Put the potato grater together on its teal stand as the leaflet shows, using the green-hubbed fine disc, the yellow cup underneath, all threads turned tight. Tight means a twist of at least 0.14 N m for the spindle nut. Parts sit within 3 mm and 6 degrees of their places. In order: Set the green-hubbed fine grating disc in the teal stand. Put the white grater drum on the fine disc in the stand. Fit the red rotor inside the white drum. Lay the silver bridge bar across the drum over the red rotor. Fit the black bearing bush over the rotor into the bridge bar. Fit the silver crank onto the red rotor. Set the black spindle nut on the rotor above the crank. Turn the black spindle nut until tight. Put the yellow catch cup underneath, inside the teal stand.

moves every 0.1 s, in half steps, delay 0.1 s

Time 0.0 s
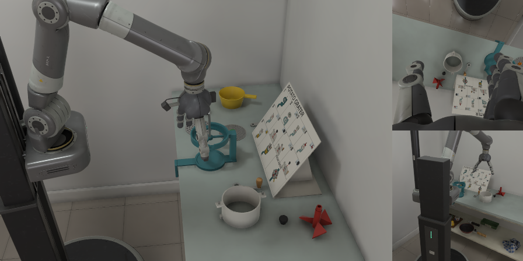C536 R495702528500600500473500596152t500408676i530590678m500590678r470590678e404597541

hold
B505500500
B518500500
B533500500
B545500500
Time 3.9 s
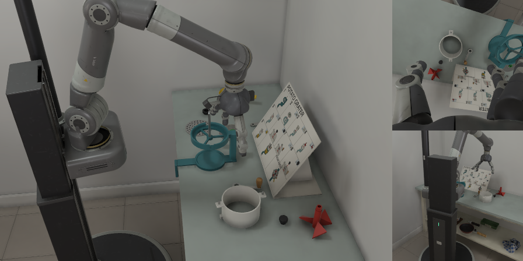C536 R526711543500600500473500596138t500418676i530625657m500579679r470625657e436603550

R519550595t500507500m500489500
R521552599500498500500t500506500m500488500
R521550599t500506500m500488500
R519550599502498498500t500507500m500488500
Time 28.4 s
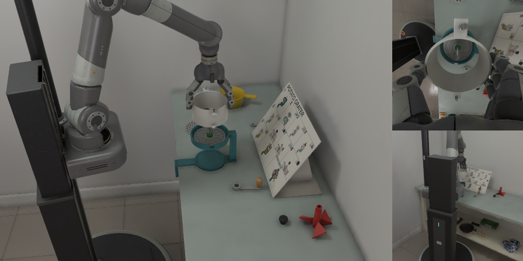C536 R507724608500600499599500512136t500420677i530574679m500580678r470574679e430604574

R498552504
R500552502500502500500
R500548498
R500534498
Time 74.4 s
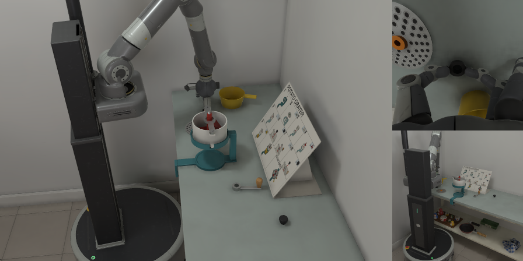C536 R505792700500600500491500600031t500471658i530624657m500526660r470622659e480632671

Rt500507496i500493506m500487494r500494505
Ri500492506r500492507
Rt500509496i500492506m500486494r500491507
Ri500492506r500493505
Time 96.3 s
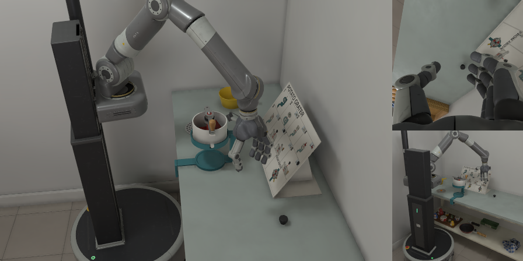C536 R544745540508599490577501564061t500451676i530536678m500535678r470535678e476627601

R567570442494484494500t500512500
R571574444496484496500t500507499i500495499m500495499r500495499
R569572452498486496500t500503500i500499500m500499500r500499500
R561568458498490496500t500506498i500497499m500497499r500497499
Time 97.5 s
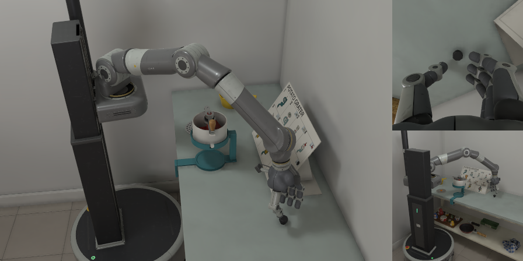C536 R570776520513598488564500577045t500464675i530533678m500533678r470533678e492664584

hold
R500510502
R500522502
R500536500
R502542500
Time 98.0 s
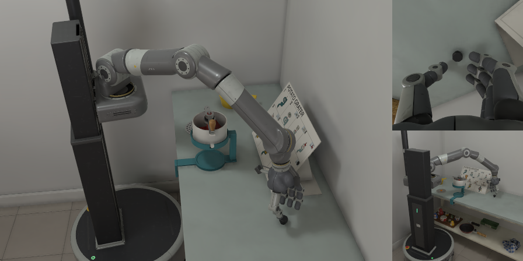C536 R570780521513598489564500577045t500464675i530533678m500533678r470533678e493667583

R502542500502500500500
R500536500
R498526500
R498516500
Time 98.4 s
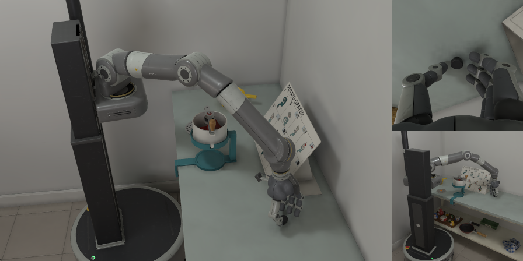C536 R571788521513599490564500577045t500464675i530533678m500533678r470533678e494673582

R500508500
R500504500
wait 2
Rt500508500i500492500m500492500r500492500
Rt500511500i500489500m500489500r500489500
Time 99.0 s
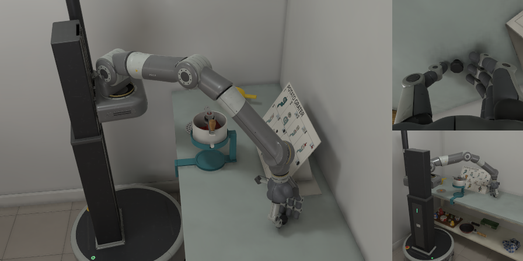C536 R571790521513599490564499577045t500465676i530533678m500533678r470533678e494673581

Rt500511500i500489500m500489500r500489500
Rt500501500i500500501m500500501r500501500
Rt500503499i500501500m500499500r500500499
Rt500506497i500500499m500496498r500499499
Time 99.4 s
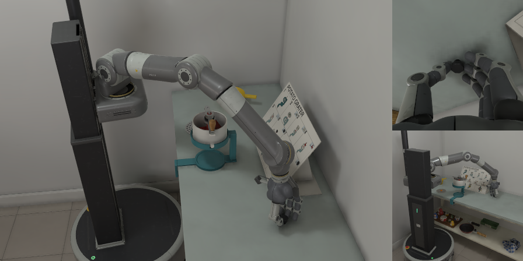C536 R570790521513599490564499577030t500472676i530524678m500526679r470525678e494673581

Rt500509497i500497499r500496499
Rt500507498
Rt500506499i500497500m500494499r500497500
Rm500492498
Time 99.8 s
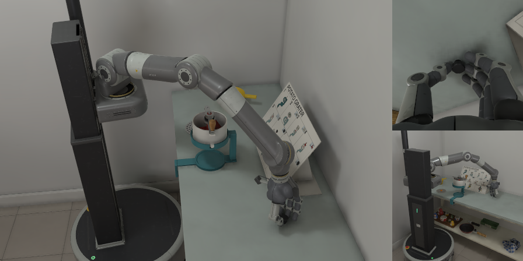C536 R570790521513599489564500577028t500476674i530522677m500527678r470522677e494673581

Rt500505499i500498500r500498500
Rt500506499m500491498r500498500
hold
R500494500i500499500
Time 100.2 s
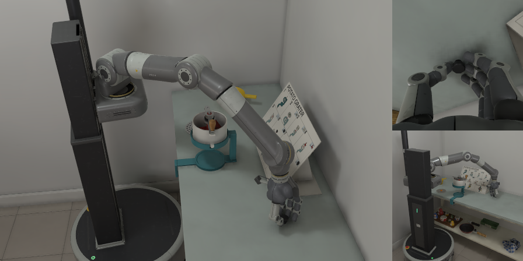C536 R570790521513599489564500577027t500476675i530520677m500526678r470520677e494673582

R500484500t500507498i500498500m500490498r500499500
R498468504500498500500r500499500
R492450514500494500500m500489497
R483434530500490500500
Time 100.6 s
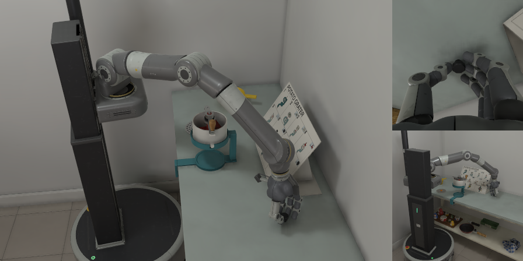C536 R570785521514599490563500577027t500477675i530519677m500527679r470519677e492667583

R469426549500484500500
R460426565500478500500
R456428571500476500500
R456432575500474502500e457408541
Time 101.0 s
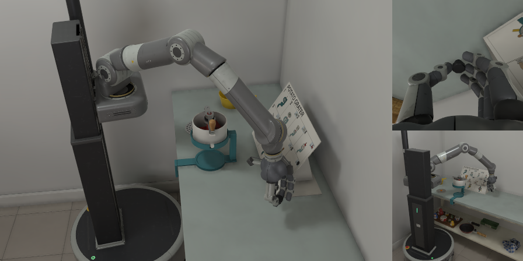C536 R563769533516598491552500585027t500476675i530518677m500527679r470519677e484644589

R456434575500474502500e455416541
R456438577502474502500e451424537
R454438575502474502500
R454438577502474502500
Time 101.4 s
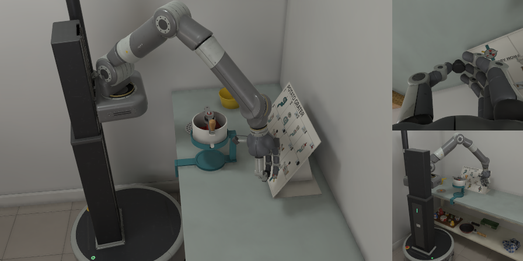C536 R553755550518598494534500594027t500476675i530518677m500527679r470519677e473625598

R454438577502474502500
R454438579502472502500
R454440577500472502500
R450442577500472502500
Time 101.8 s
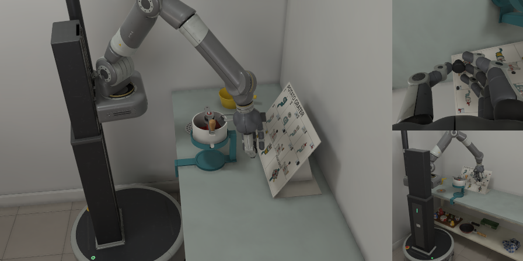C536 R543741567519598497514500599027t500476675i530518677m500527679r470519677e458612607

R448444577502472502500
R446446575502474502500
R444448575502474502500
R440452576502472502500
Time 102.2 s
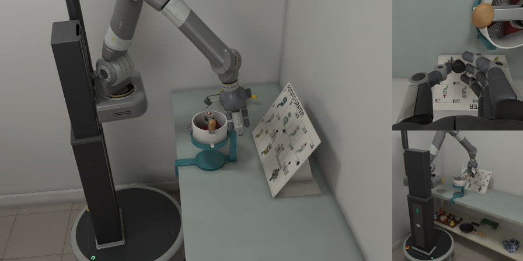C536 R531729584519598501493501600027t500476675i530518677m500527679r470519677e442603618

R434460574502472502500
R432470568500476502500
R434482562500480502500
R443494551502484502500
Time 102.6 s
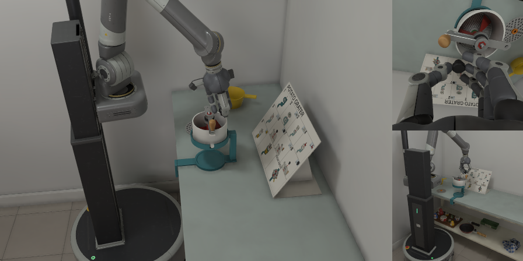C536 R516721600518598503474501597027t500476675i530518677m500527679r470519677e425598630

R453506541502486502500
R469514527502492502500
R486516512
R496514504
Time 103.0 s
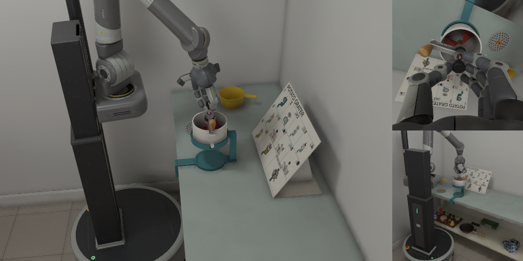C536 R507722608517598505466501594027t500476675i530518677m500527679r470519677e420598634

hold
R500502500
R500500500500498500500
hold
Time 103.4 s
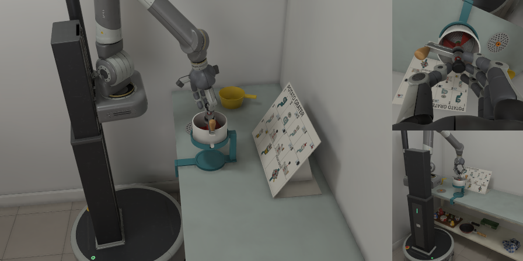C536 R506724608517598506466500594027t500476675i530518677m500527679r470519677e420598634

hold
R502502500
R502504500
R502508500
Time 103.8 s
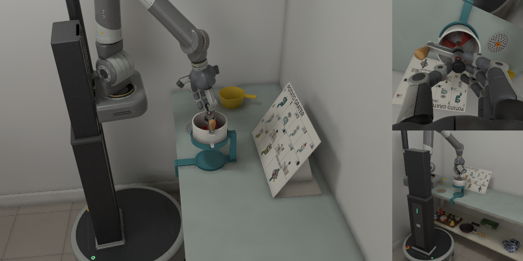C536 R507724608517598506466500594027t500476675i530518677m500527679r470519677e421598633

R500510500
R500510500
R500508500
hold
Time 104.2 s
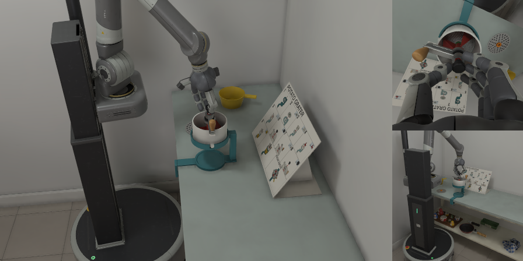C536 R507726608517598506466500594027t500476675i530518677m500526679r470519677e422598632

R500502500500504500500
R500502500500516502500
R502502500498530506500
R502500500498548510500
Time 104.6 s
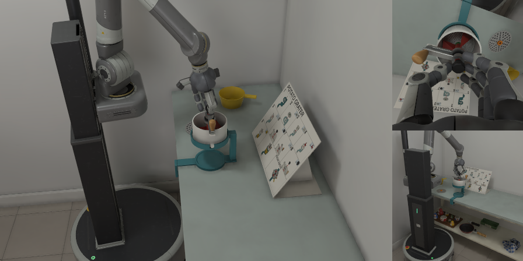C536 R507727608515599504477500597027t500476675i530518677m500526678r470519677e423598632

R502500500498562510500
R502502500500570510500
R500502500502576512500
R502500500504582512500
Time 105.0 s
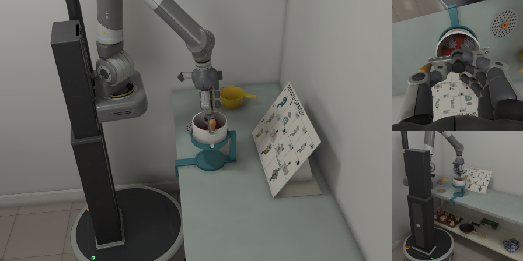C536 R507727608507600499530499595027t500476675i530518677m500526678r470519677e426598631

R500502500504588510500
R500502500504594508500
R500502502504596506500
R500502502502596502500
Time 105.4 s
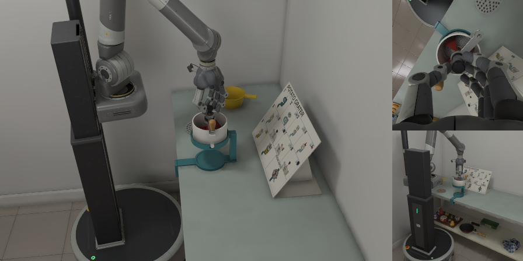C536 R506727608500600500585500553027t500476675i530518677m500526678r470519677e430599629

R500500502500594500500
R500500502500592500500
R500502504500594500500
R500502504500594500500
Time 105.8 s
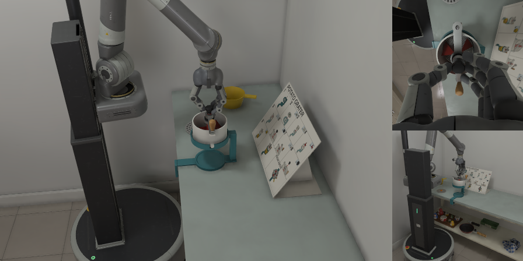C536 R506727608500600499599500483027t500476675i530518677m500526678r470519677e430599630

R500500504502594500500
R502500504502594500500
R502502504500592500500
R502502502500592500500
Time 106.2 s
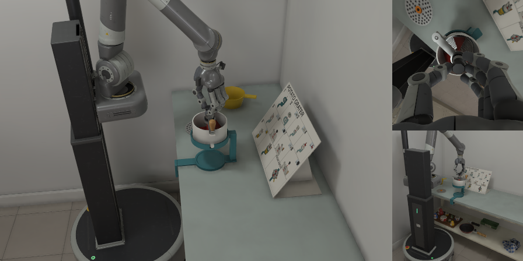C536 R506727609500600500563500422027t500476675i530518677m500526678r470519677e430599630

R504500502500592500500
R504500502500592500500
R504502502500594500500
R504502502500594498500
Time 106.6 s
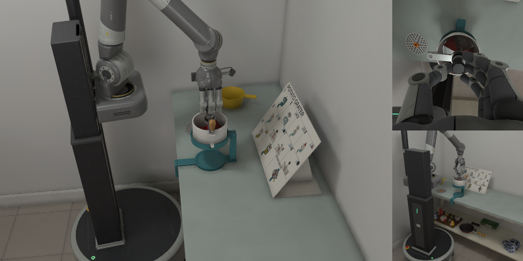C536 R507727609499600500496500400027t500476675i530518677m500526678r470519677e430599630

R504500502500592498500
R504500500500592500500
R504502500500594500500
R504502500500594500500
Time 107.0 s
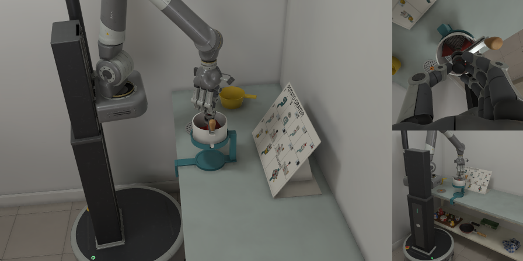C536 R507727609500600500431499428027t500477675i530518677m500527678r470519677e431599630

R504500498500594498500
R504500498500596498500
R502500498500596500500
R502502498500596500500
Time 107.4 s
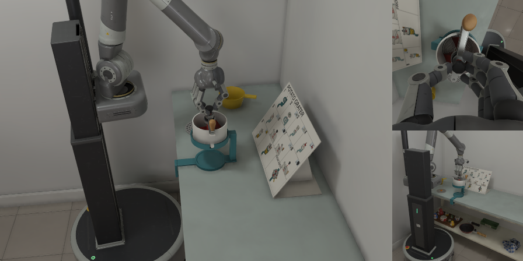C536 R507727609500600500400500494027t500477675i530518677m500527678r470519677e431599630

R502502498500568500500
R502500500500526498500
hold
R500500500500500500500m500488497r500499500
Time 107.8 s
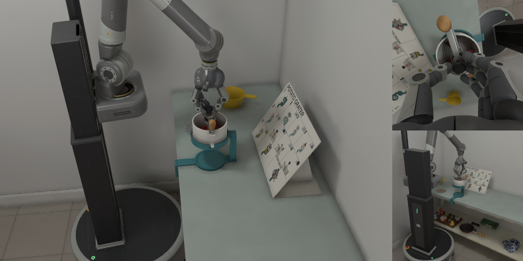C536 R508727608500600500403500524027t500477675i530518677m500527678r470519677e431599630

hold
Rt500506499m500489498
R500500500500498498500t500503499m500495499
R498500500500494498500t500499500m500501500r500501500
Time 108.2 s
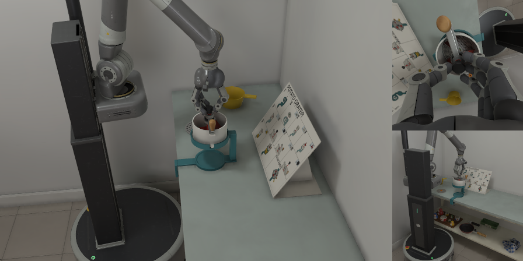C536 R508727608500600500403500524027t500476676i530518677m500527679r470518677e431599630

R496500500500488500500t500498500i500502500m500502500r500503500
R498500500500482500500t500497500i500504500m500503500r500504500
R498500500500458500500t500497500i500505500m500504500r500505500
R498500500500426500500t500495500i500507501m500503500r500507501
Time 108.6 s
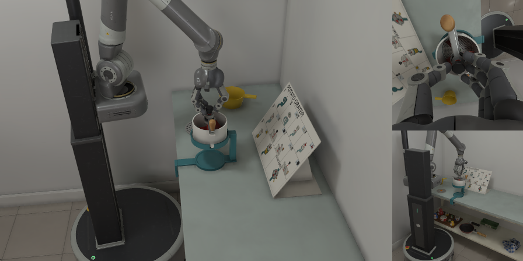C536 R507727608500600500400500505033t500473676i530521677m500530679r470521677e431599630

R500500500500408500500t500495500i500507501m500500499r500507501
R500500500500404500500t500497500
R500500500500404500500
R500500500500404500500m500499500
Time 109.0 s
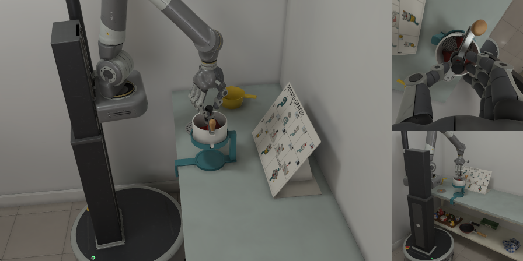C536 R507727608500600500422500437037t500469676i530528678m500530678r470528678e431599630

R500498500500404500500i500501500r500501500
R500498500500404500500
R500500500500404498500
R500500500500404498500
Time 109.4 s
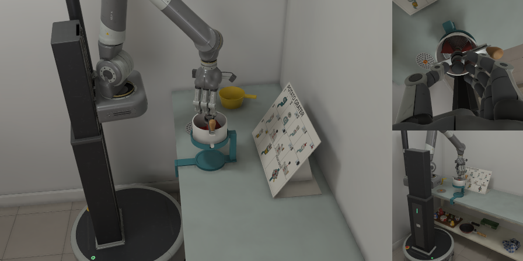C536 R507727608500600500485500401037t500469676i530529678m500529678r470528678e430599630

R500500500500404500500
R500500500500404502500
R500500500500404500500
R500500500500404500500
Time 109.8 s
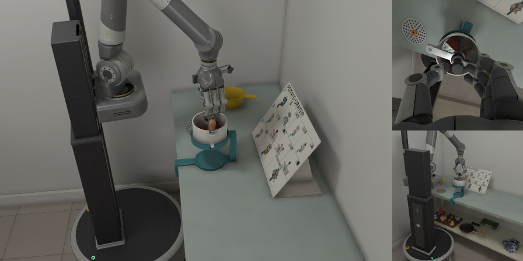C536 R507727608500600500557500418037t500469676i530529678m500529678r470529678e430599630

R500500500500404500500
R500500500500404500500
R500500500500404500500
R500500500500404500500
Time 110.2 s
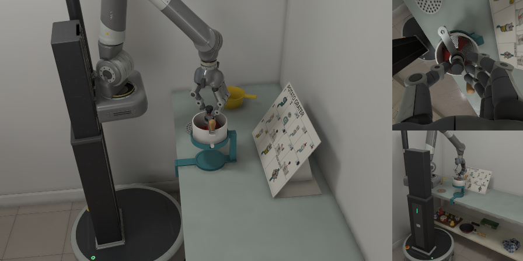C536 R507727608500600500598500478037t500469676i530529678m500529678r470529678e430599630

R500500500500404500500
R500500500500404500500
R500500500500404500500
R500500500500404500500
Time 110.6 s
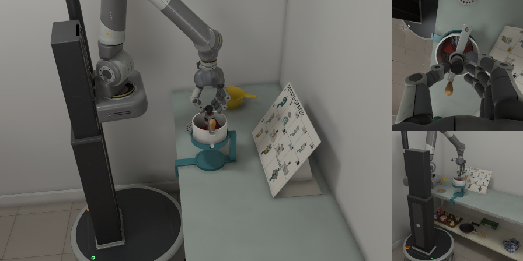C536 R507727609500600500586500550037t500469676i530529678m500529678r470529678e430599630

R500500500500404500500
R500500500500404500500e498500492
R500500500500406500500
R500498498500396500500
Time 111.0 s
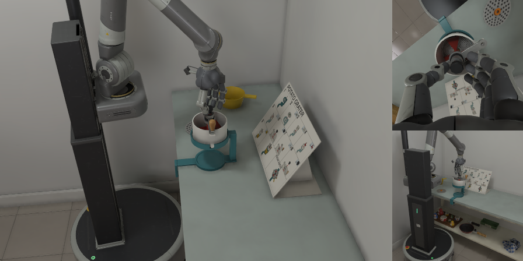C536 R507727608500600500531500595037t500469676i530529678m500529678r470529678e430599629

R500500500500400500500
R500500500498404500500
R500500500500414500500
R500500500500450500500
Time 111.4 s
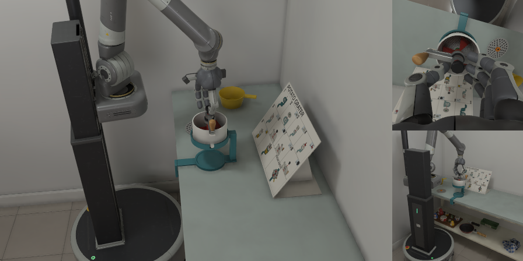C536 R507727608500600500459500591037t500469676i530529678m500529678r470529678e430599629

R500500500500484500500
hold
hold
R502500498500504500500t500505500i500496500m500495500r500496500
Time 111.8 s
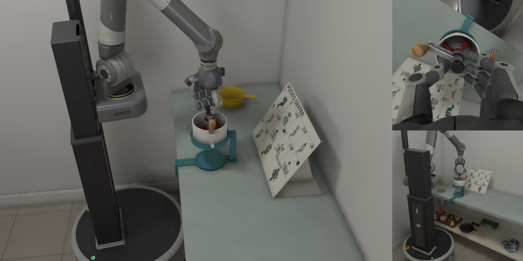C536 R507727608500600500453500588037t500469676i530529678m500529678r470529678e430599629

R502500496500506500500
R500500498500508500500t500505500i500496500m500495500
R500500498500508500500t500505500i500496500m500501500r500496500
R500500498500512500500t500504500i500496500m500501500r500496500
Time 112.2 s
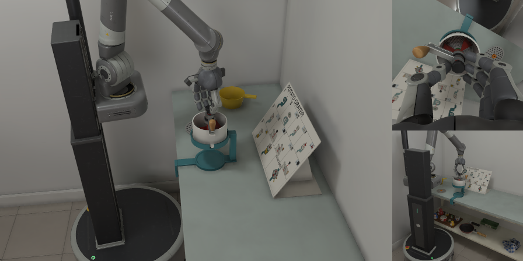C536 R507727608500600500458500591030t500474676i530524678m500527678r470524678e430599628

R500500500500522500500t500499500i500496500
R500500500500550500500t500510497i500496499m500491498r500496499
R498500500500580500500t500521491i500491497m500484496r500491497
R498500500500594500500t500527488i500489496m500483495r500489496
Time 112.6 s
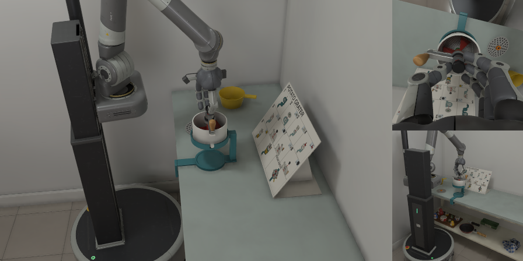C536 R507727608500600500494500600027t500477675i530519677m500527678r470519677e430599629

R498500502500596500500t500523490i500492497m500484495r500492497
R498500506500596500500i500495499m500482495
R498498506500596500500t500518493i500500501m500483495r500500501
R500498506500596500500t500514495i500502501m500486496r500502501
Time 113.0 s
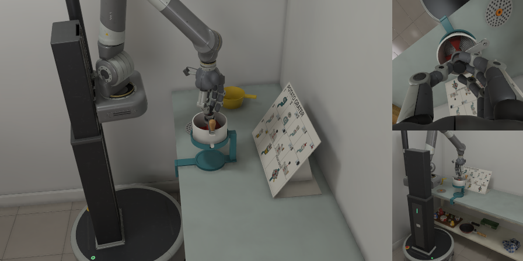C536 R506727607500600501564499577026t500479675i530511675m500528678r470512674e430599629

R502500508500596500500t500512496i500504501m500487497r500503502
R502500506500596500500t500510496i500504501m500489497r500504501
R502500506500596502500t500509497i500504501r500504501
R504500506500596502500
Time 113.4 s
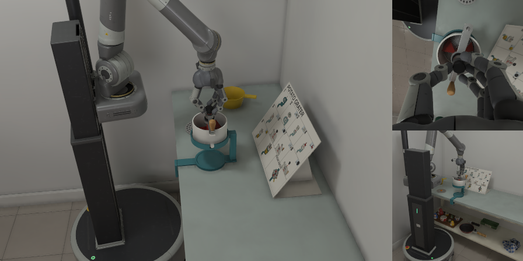C536 R506727608500600500599500513027t500478675i530515676m500527678r470515676e430599629

R504500504500596500500
R504500504498594500500t500512496i500499500m500488497
R506500504500596500500i500499500r500499500
R506500504500596500500t500513495
